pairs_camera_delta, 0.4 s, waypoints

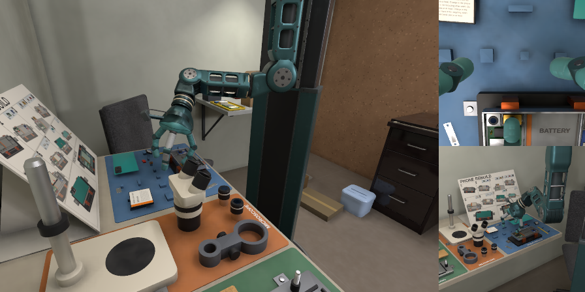R -148 41 665, -27 93 24, 1 -25 97, 82, tips 0 -50 152, 43 25 152, -41 24 151. Base. Camera 1160, 2 -92 -38

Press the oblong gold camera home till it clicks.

position x=-10 y=-11 z=+5 rotation rx=+1.0 ry=-2.6 rz=-1.8 grip=-27 thumb thumb_x=+0 thumb_y=+13 thumb_z=-9 index index_x=-11 index_y=-6 index_z=-9 middle middle_x=+14 middle_y=-8 middle_z=-14
